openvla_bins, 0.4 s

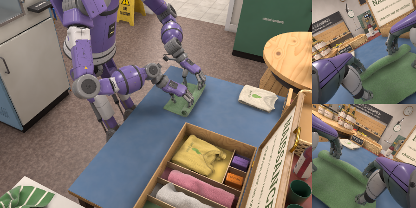R 125 -12 1317, 26 68 68, 90 7 -42, 61, tips 15 9 124, 21 84 125, 4 85 125, -13 86 122. L 185 -90 1406, 11 89 45, -83 -17 54, 61, tips 15 -9 124, 21 -85 126, 4 -85 125, -13 -85 122. Base. Camera 1699, 0 -75 -66

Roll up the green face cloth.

117 125 132 131 124 133 162 128 128 128 128 128 128 128 128 128 128 128 128 116 125 133 134 124 133 162 128 128 128 128 128 128 128 128 128 128 128 128 128 128 128
